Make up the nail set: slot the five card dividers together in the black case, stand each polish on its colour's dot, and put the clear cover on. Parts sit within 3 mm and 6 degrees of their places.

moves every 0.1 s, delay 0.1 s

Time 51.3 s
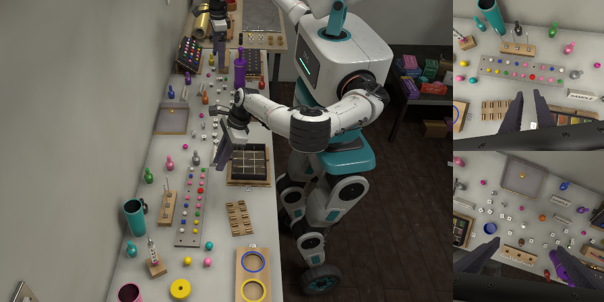C543 R489696592500600500481500598128e537640649 L490723464465593490471500596024e546636409

L456498460495490512500e502503497
L457498460495490512500e499504500
L457498460495490512500e497506501
L457498460495490511500e494506504
L457498460494490511500
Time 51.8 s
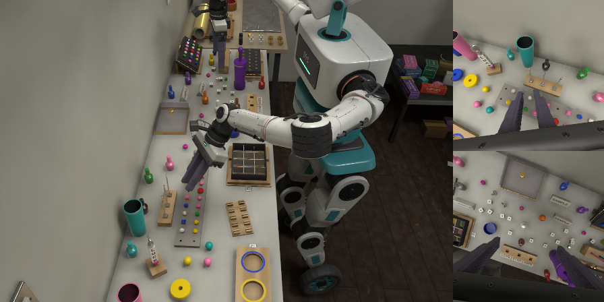C543 R489696591500600500481500598128e537641649 L464722439449581472452500588024e546639408

L458498460494490511500
L458498461495493509500
L459500462496495506500
L460505464
L463512468
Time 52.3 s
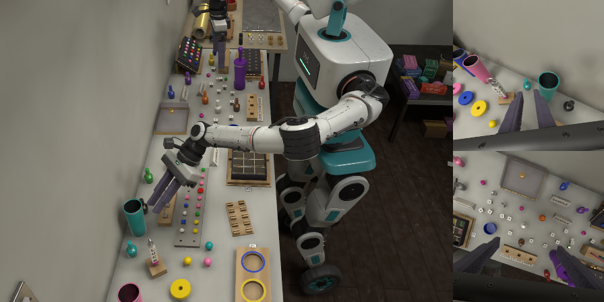C543 R489696591500600500481500598128e537641649 L444721419444571459441500581024e542644411

L474524478500500501500
L487533490
L495531498
L499523501
L500512501
